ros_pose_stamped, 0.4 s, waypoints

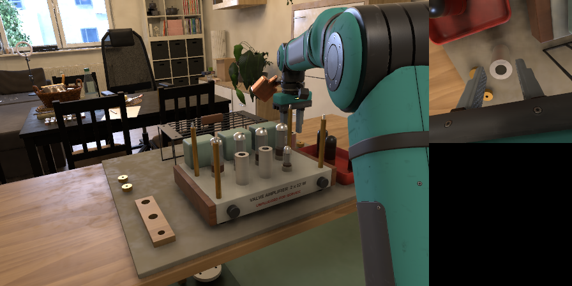R 604 -648 89, 0 0 -100, 44 90 0, 43. Camera 146 177 399, 65 -67 -35, -73 -68 -6
pose: {position: {x: 0.6042, y: -0.6483, z: 0.0889}, orientation: {x: -0.228, y: -0.974, z: 0.001, w: 0.002}}
gripper: {position: 0.0428}

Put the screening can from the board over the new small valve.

pose: {position: {x: 0.6042, y: -0.6478, z: 0.0734}, orientation: {x: -0.228, y: -0.974, z: 0.001, w: 0.001}}
